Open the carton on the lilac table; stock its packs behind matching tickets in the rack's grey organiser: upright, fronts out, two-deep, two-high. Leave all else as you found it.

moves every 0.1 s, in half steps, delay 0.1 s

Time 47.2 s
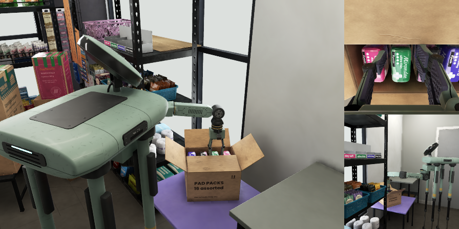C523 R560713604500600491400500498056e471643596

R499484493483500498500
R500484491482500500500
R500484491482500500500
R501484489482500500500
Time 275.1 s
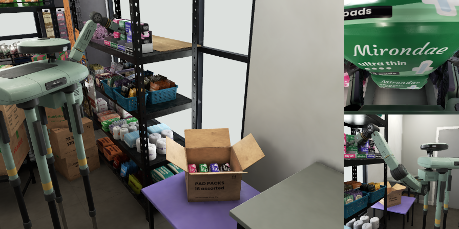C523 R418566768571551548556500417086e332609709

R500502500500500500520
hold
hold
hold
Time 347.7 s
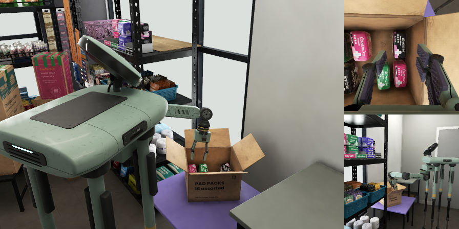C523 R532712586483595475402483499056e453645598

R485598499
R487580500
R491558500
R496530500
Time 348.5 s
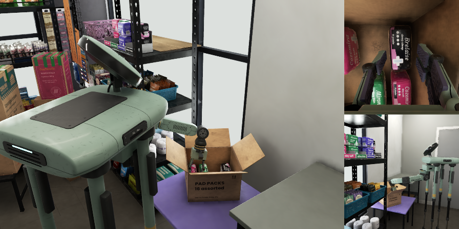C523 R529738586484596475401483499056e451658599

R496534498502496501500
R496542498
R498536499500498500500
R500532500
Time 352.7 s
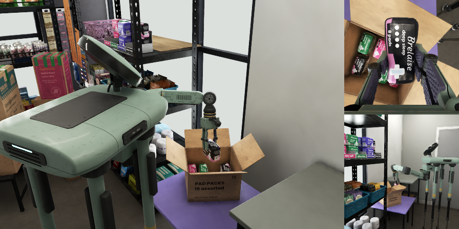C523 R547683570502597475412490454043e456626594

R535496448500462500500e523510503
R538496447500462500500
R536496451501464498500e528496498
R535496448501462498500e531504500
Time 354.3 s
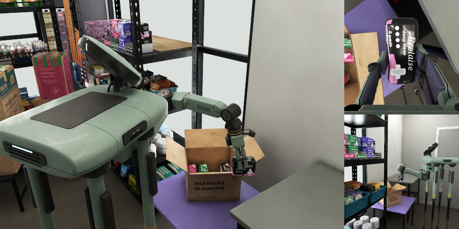C523 R578680526524597492504490401043e492625587

R535496448500462500500e564504467
R536496447500462500500
R535496448501462498500e559496458
R535496448501462498500e562510457
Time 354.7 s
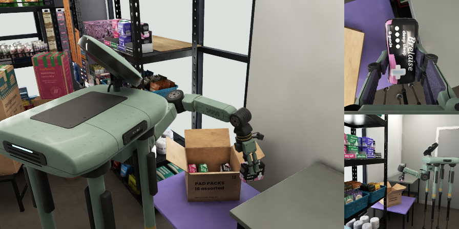C523 R585679515525597498531490405043e505624579

R535498448498462499500e560504452
R535500448500462500500e554490447
R533498447501462498500e552488441
R533498447501462498500e556510443
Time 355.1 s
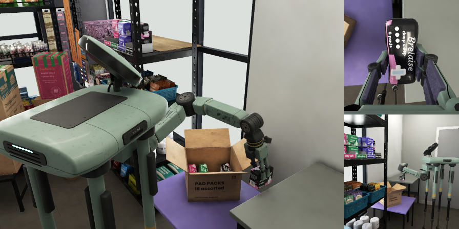C523 R593679504525597506556490418043e518624569

R535500448500462500500e555516440
R534502450500464500500e550510438
R535500448501462498500
R534498450499462497500
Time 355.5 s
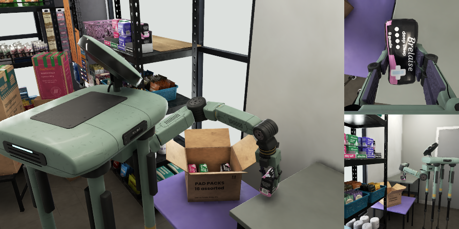C523 R600679493522597513577491437043e530626555

R532502451498464499500
R523518464500474500500
R513536479501486498500
R506540492501494498500
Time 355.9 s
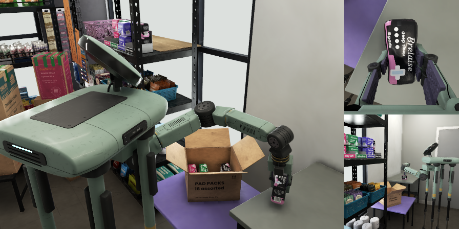C523 R607680483518597518590491458043e537627542

R501530498
R500514500
hold
hold
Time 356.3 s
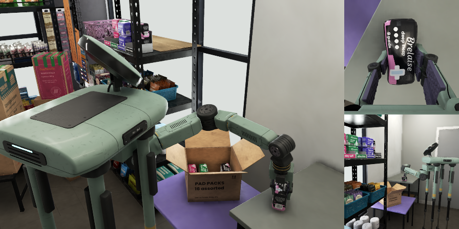C523 R607687482519596519591490460043e539629541

hold
hold
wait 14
R500502500500500500513
hold
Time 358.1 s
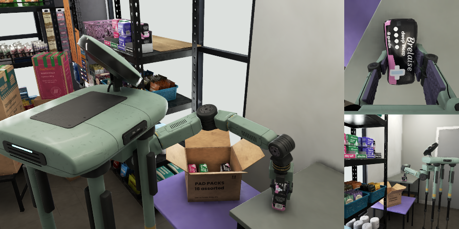C523 R607687482519596518591490460044e539629541

hold
hold
hold
hold
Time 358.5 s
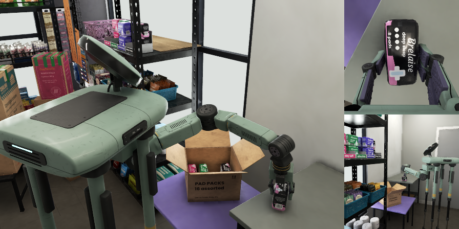C523 R607687482519596518591490460056e539630541

R500484500
R500456500
R499434506500504500500
R494430521501514503500
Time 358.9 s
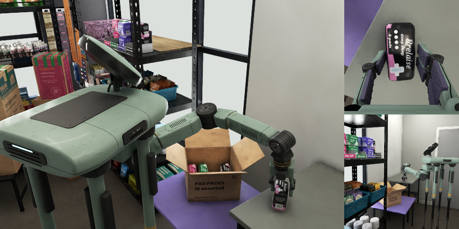C523 R608681482519596518591490460056e538628541

R489452539501522503500
R486482554503530504500
R484506562502536505500
R484512563502538505500
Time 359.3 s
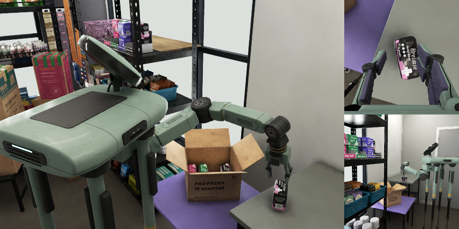C523 R605673493520597515580493440056e532623550

R482512563502536505500
R482512563503536504500
R484512563503538504500
R484512563502538505500
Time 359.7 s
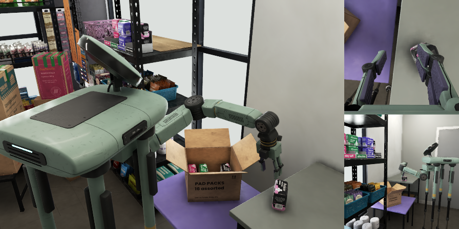C523 R601676505521597512564496423056e526625560

R482512563504536506500
R482512563504536506500
R484510563502536505500
R484510563502536505500
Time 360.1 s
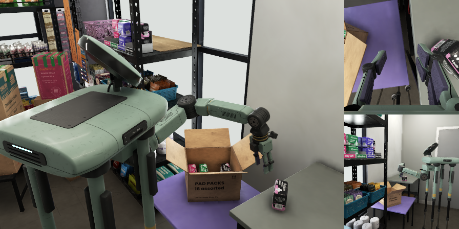C523 R597678520520598507537499407056e516629573

R484512563503538504500
R483512561503536504500e464524536
R482512563502536505500
R482512563504536506500
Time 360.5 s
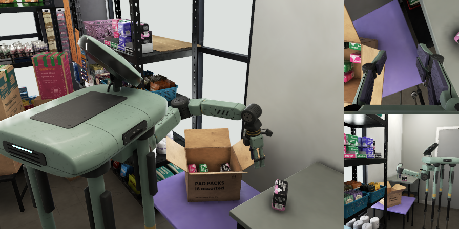C523 R593681534518598503511502401056e508634581

R484510563504538504500
R484510563503538504500
R483512565503536504500
R482512563504536502500
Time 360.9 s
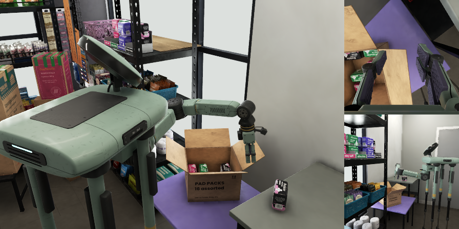C523 R590683547516599501483504402056e500638587

R482512563504538500500
R482512563504538500500
R484512563506536501500
R484510563507536499500
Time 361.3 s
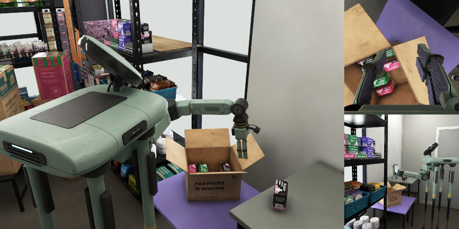C523 R586685559516599500460506409056e494640590

R484510563505536498500
R484512563505538498500
R483512561505538498500
R482512563505538498500
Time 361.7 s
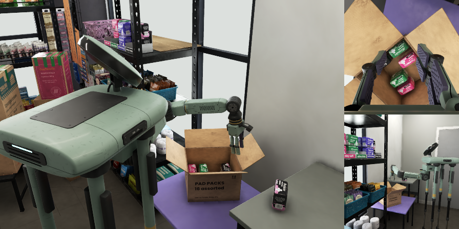C523 R583688573517599499436510424056e487643593

R484510563504536500500
R483510565504536500500
R482512563505536498500
R483512561505536498500
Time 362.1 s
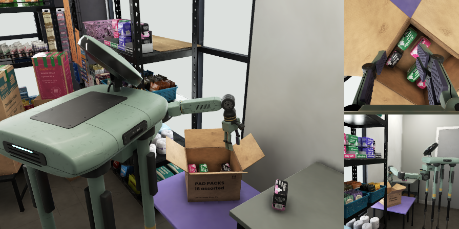C523 R579690587517599498418513444056e481646596

R484510563505538498500
R484510563505538498500
R483512565505536498500
R482512563507536499500
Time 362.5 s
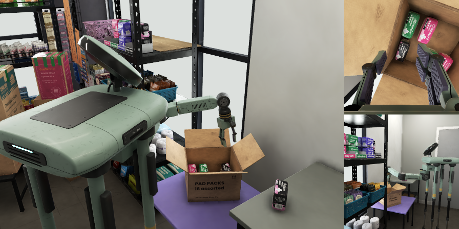C523 R575693602518598496405516472056e475649597

R483514561507536499500
R484520562505538498500
R489546553504530500500
R500580531503518499500
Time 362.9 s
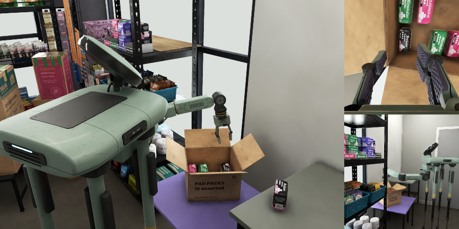C523 R571698614517598495402517498056e474652597

R510602512503508499500e505560498
R512610504e511564496
R513608500e512552495
R512606499e513552493
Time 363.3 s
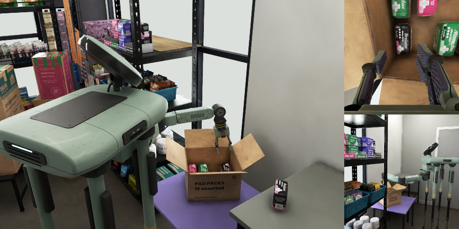C523 R573718616517598495401517501056e475662597

R511592501500500500500e509542491
R507574499e511536492
R504544500
R503518499
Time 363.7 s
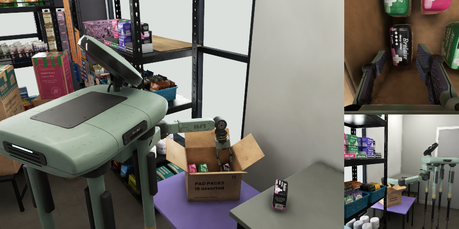C523 R575736616517598495401517501056e478671595

hold
hold
hold
R503516499500496500500
R507534499498492499500
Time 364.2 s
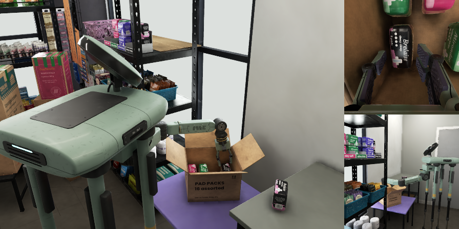C523 R576737616517598495402517501056e478672595

R505542498
R503536499500498500500
R498534499
R500532500
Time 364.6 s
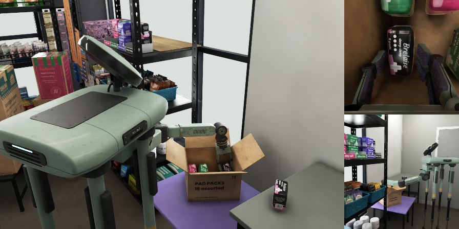C523 R576745616517598495402517498056e479676594

R500532500
R498530499
R497520501
hold
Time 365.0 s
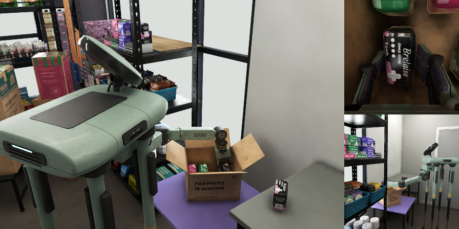C523 R576752616517598495402517498057e480679593

hold
R500500500
R500500500500500500487
hold
R500500500
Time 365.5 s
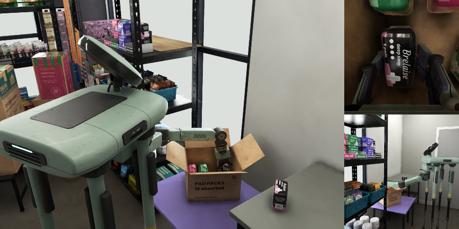C523 R576752616518598495402517498056e480679593

hold
hold
hold
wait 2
R500496500
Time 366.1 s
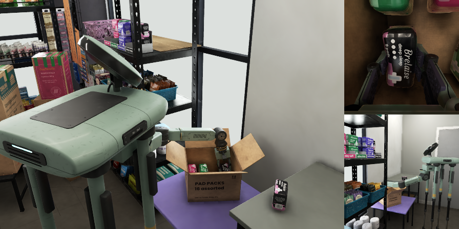C523 R576752616518598495402517498045e480679593

R497476501
R494448499
R491424500
R491412500499500502500
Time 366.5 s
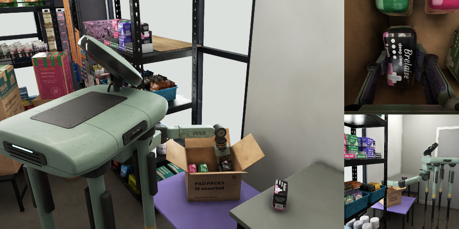C523 R575742616518598496402518498045e477674595

R491402500500500504500
R491392500500500504500
R491390500500500504500
R491390500498500504500
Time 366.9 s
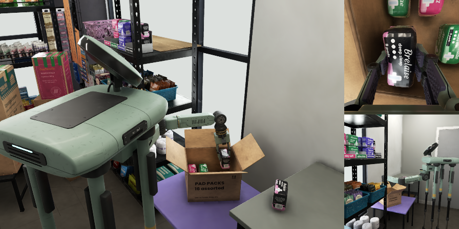C523 R573720616515599496401515497045e476662597

R492390498498500504500
R489386499500500504500e509446500
R490388497499500506500
R494396495498498504500
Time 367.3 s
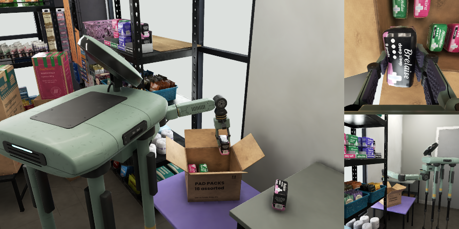C523 R571699616513599496401512497045e476653597

R501412476498486504500
R509434455501474503500
R516460441501466503500
R517476439500462500500
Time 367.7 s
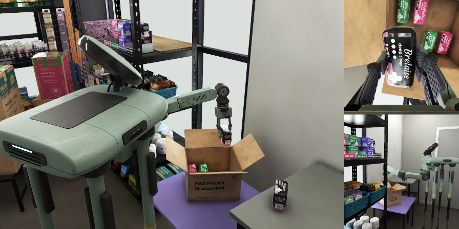C523 R572682609511599497402510484045e479643596

R518484437498462499500
R518484437498462499500
R518484437500462500500
R519482436500462500500
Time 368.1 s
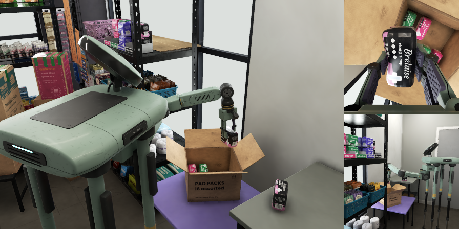C523 R576678596512599500410511457045e480640595

R519484436499462502500
R518484437500462500500
R519484436498462499500
R518482437498462499500
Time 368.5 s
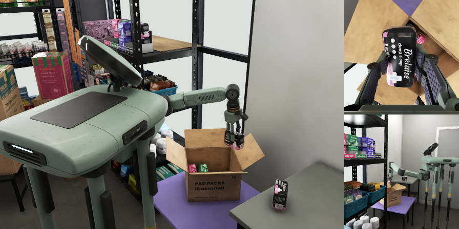C523 R580675582511599504425511434045e485635592

R519482436500462500500
R518484437500462500500
R518482437498462499500
R518482437498464499500
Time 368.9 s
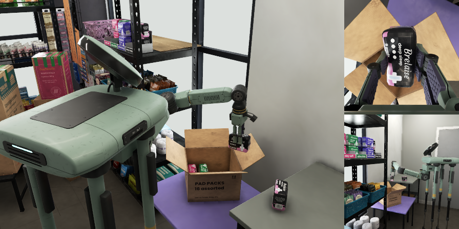C523 R584671568510599506447511416045e492630589

R519482436500464500500
R518484437500462500500
R518482437500462500500
R519482436500462500500
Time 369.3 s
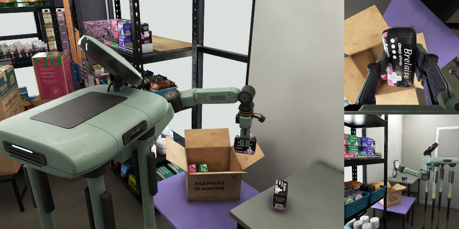C523 R588667553508599509475510404045e502624581

R518484437500462500500e542486465
R518484437498462499500
R518482437498462499500
R518482437500464500500
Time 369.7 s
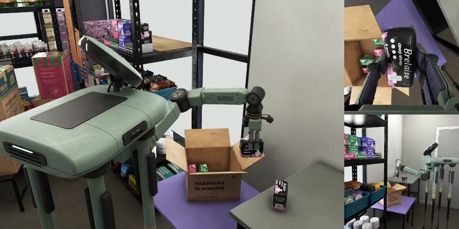C523 R592664541505599510500510401045e508622576

R517484435500462500500
R518484437500462500500
R518482437500462500500
R518484437500464500500
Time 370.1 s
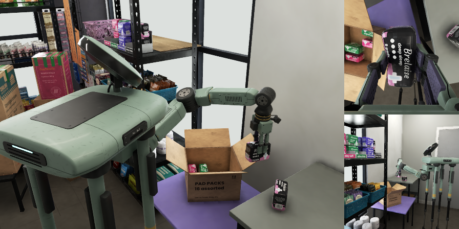C523 R596660528502599511528510404045e517618566

R518486437500464500500
R518488437500462500500
R517492435498462499500
R519494436501462498500
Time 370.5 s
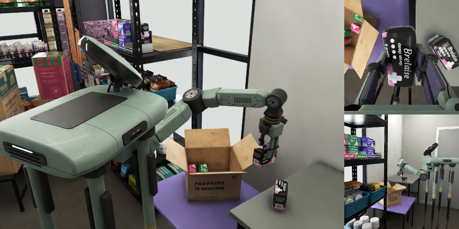C523 R600657512498599511556510418045e526615552

R518498437500464500500
R517498435500464500500
R519500436500462500500
R519500436501462498500
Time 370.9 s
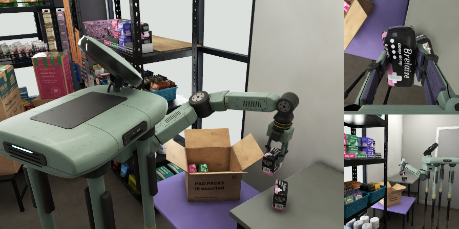C523 R604657500495599511574511434045e531615543

R518502437499462497500
R516504441498466499500
R511518456500474500500
R506536474500484500500
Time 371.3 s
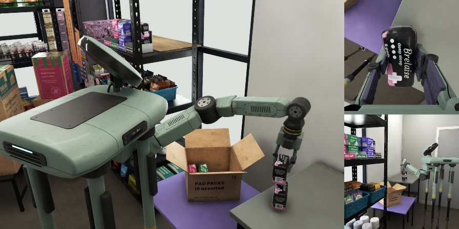C523 R607659486493599509590510457045e537617529

R505538491
R502530496
R500516500
hold
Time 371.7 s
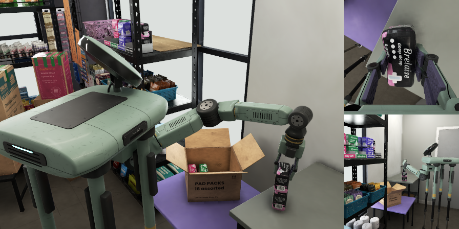C523 R608665485493599509591510460045e538619529

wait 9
R500500500
hold
hold
hold
hold
R500500500500500500540
R500500500500500500540
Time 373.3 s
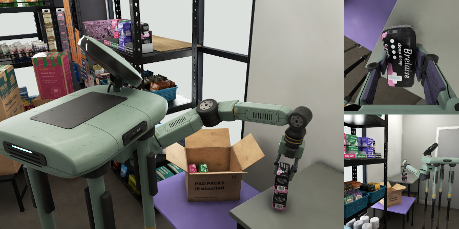C523 R608665485493599509591510459045e538619530

R500500500500500500540
R500500500500500500540
R500500500500500500540
R500500500500500500540
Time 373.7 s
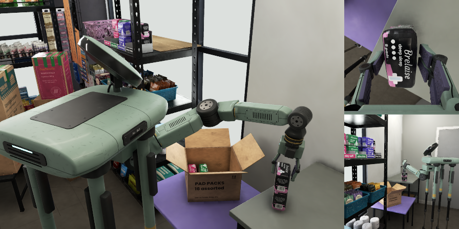C523 R608665485493599509591510459068e538619530

R500500500500500500540
R500500500500500500534
hold
hold
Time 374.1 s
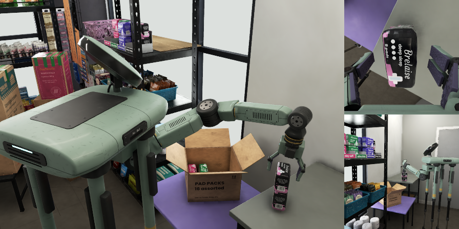C523 R608665485493599509591510459107e538619530

hold
hold
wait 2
R500498500
R500474500
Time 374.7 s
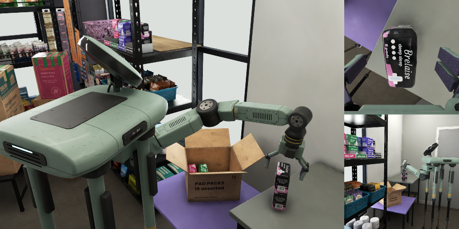C523 R608665485493599509591510459119e538619530

R500446500
R497442501503510495500
R492458503504522488500
R491478504504528484500
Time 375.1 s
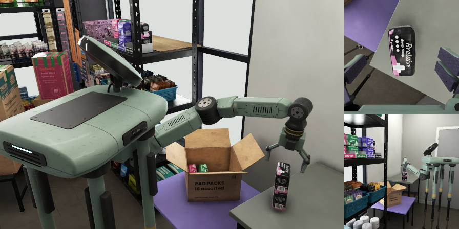C523 R608655485496599510589508455119e537616528

R490492506504532484500
R490502506504534484500e485498548
R490504506504534484500e490512551
R490504506505532482500e490520551
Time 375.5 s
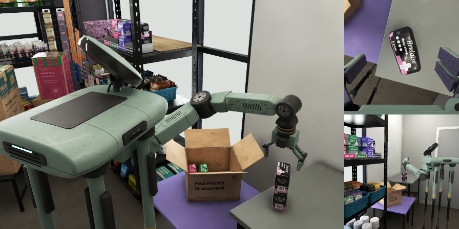C523 R605654486511599512576499435119e533612536

R491502504505532482500e492524547
R491502504504534484500e488518546
R491502504504532484500e482510545
R491504504505532482500e485518544
